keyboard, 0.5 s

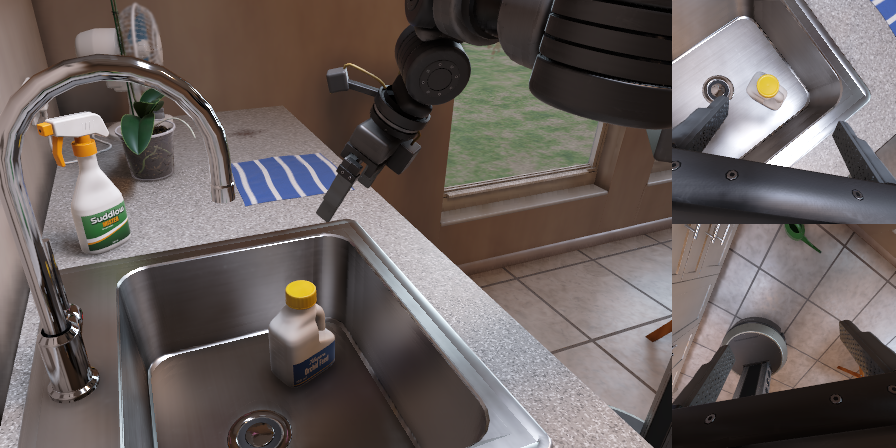R 283 217 1382, 0 100 0, 40 0 92, 110. L 18 297 641, -42 88 23, 47 0 88, 110. Camera 1357, 0 47 88, 100 0 0

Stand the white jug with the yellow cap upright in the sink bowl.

esc
